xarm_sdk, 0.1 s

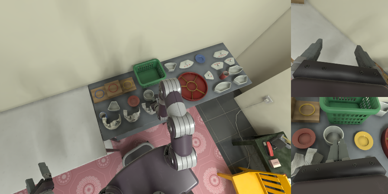R 437 -322 118, 71 -24 -66, -11 -96 24, 6. L 362 460 286, 93 22 -29, 31 -90 31, 94. Base. Camera 183 -38 1092, 28 -22 -93, -53 -85 4
right.set_servo_cartesian([437.2, -322.3, 118.4, 160.0, -45.4, 8.1])
right.set_gripper_position(53)
left.set_servo_cartesian([362.2, 460.2, 285.5, 133.0, -64.7, 63.2])
left.set_gripper_position(850)
base.move(0.0, 0.0, 0.0)

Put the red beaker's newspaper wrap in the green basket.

right.set_servo_cartesian([443.9, -315.9, 166.7, 159.1, -45.1, 9.5])
right.set_gripper_position(0)
left.set_servo_cartesian([361.9, 460.2, 285.6, 132.9, -64.7, 63.3])
